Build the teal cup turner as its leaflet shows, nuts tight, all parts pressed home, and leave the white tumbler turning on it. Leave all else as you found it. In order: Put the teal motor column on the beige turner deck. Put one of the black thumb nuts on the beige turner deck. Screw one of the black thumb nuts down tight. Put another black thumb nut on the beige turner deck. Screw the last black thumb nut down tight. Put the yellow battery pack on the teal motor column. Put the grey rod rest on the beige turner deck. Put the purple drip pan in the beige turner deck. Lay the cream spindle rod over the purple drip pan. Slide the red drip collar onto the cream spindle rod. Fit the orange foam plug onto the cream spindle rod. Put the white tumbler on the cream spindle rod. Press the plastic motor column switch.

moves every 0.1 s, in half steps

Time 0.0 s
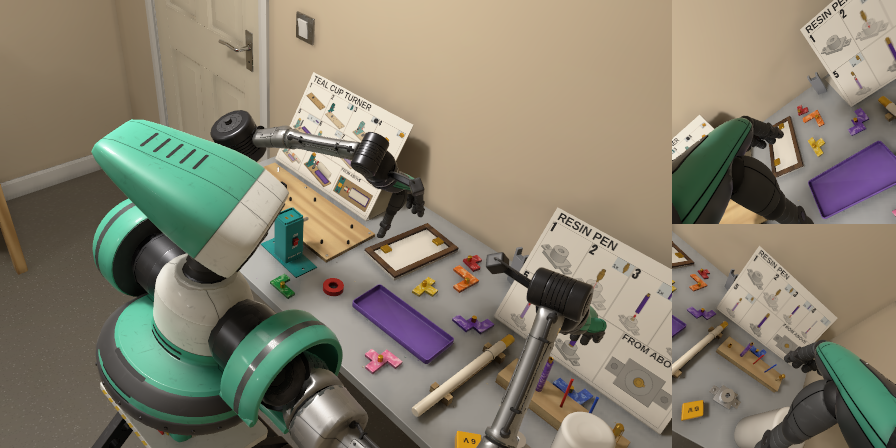C538 R594680411499600500573500569096t515488623i521606624m504606625r487607622l472604602e543692346 L545691505501600501428501431096t515512623i521394624m504394625r487393622l472396602e458666535

Lm500501500r500501500
L492506501500496500500t500494501i500506501m500506500r500506500l500504502
L480518504500492500500t500489501i500511501m500512500r500512500l500509504
L469530510500486500500t500492501i500507501m500511500r500511500
R498498500 L461538513500484500500t500494500i500505500m500505500r500505500l500504502
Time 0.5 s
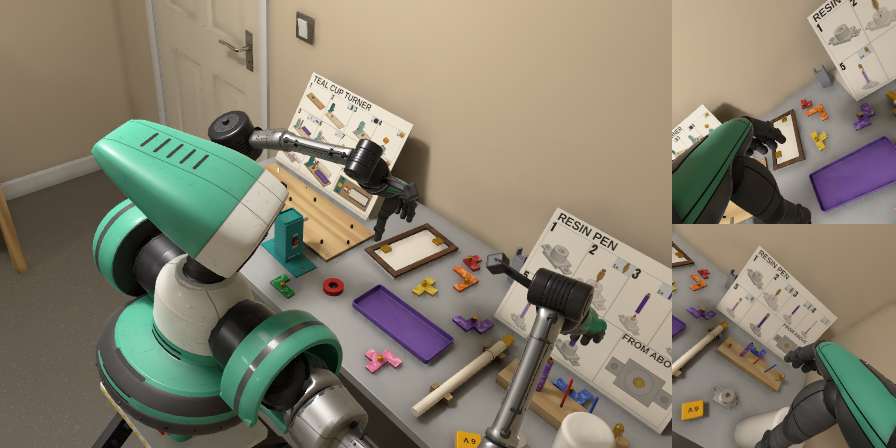C538 R594680411499600500573500569096t515488623i521606624m504606625r487607622l472604602e543692346 L540696507501600501433501426083t515502624i521404626m504405625r488405622l472404606e456667537

L461536511500484502500t500495501r500502500l500502501
L469528508500486502500t500485501i500508501m500503500
L482516505t500497500i500501500m500501500
L492508501t500491500i500504500m500503500
Lt500507499i500497499m500499500
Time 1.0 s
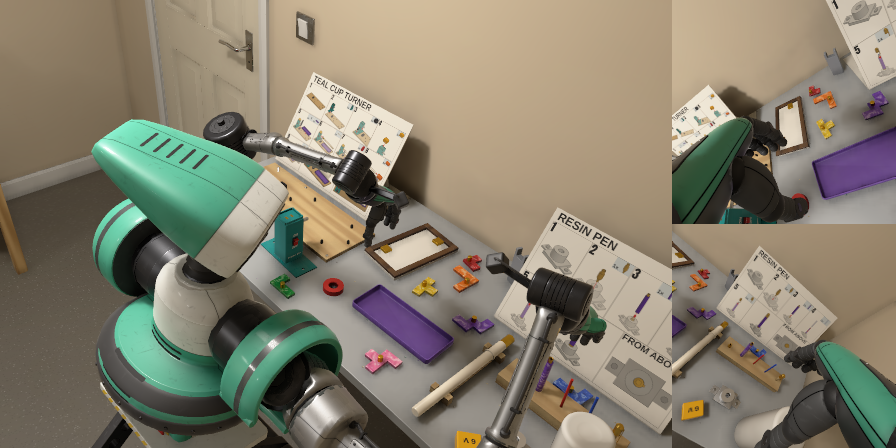C538 R594680411499600500573500569096t515488623i521606624m504606625r487607622l472604602e543692346 L535701508501600501439501421068t515492625i521410626m504408625r488406622l472405607e453669540

hold
Lm500499500
Li500499500 B500502499
B499508495
Lt500501500 B499517491
